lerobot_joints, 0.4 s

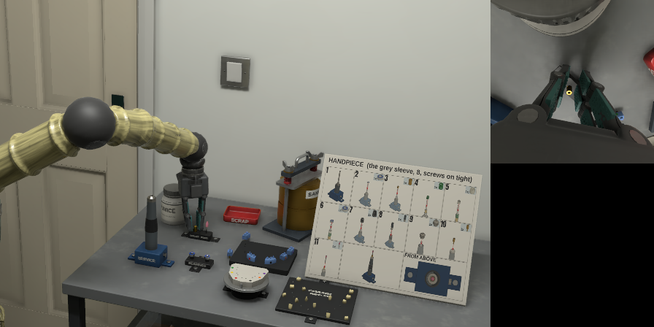R joints 126 23 51 99 -62 -68 -38, 757 -53 38, 4 -6 -100, 99 12 3, 20. Torso joints 510. Base. Camera 562 -1902 896, 17 93 -34, 99 -16 5
{"j1.pos": 126.0, "j2.pos": 22.8, "j3.pos": 51.2, "j4.pos": 98.7, "j5.pos": -62.3, "j6.pos": -67.9, "j7.pos": -37.5, "grip.pos": 18, "t1.pos": 510.0, "forward.pos": 0.0, "left.pos": 0.0, "turn_left.pos": 0.0}

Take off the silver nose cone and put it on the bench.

{"j1.pos": 126.5, "j2.pos": 22.9, "j3.pos": 51.5, "j4.pos": 98.6, "j5.pos": -61.7, "j6.pos": -68.3, "j7.pos": -37.9, "grip.pos": 19, "t1.pos": 510.2, "forward.pos": -0.2, "left.pos": 0.0, "turn_left.pos": 0.0}
